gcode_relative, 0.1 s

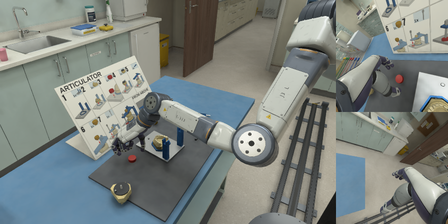R 583 2 538, 0 0 -100, 100 0 0, 96, tips 15 -12 123, 21 106 124, 4 106 125, -13 107 122, -28 104 102. L 323 678 59, 0 0 -100, -26 -97 0, 68, tips 15 -5 125, 24 -88 125, 6 -89 125, -10 -41 66, -21 -39 59. Base. Camera -317 792 630, 78 -32 -54, -38 -92 0

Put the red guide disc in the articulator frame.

T2 G91 G1 X0.1 Y-0.1 Z-4.9 A0.0 B0.0 C0.0 S55.7
T2 M100 (thumb) 0.3 -11.3 0.0
T2 M100 (index) 0.0 12.8 0.0
T2 M100 (middle) 0.0 12.6 -0.1
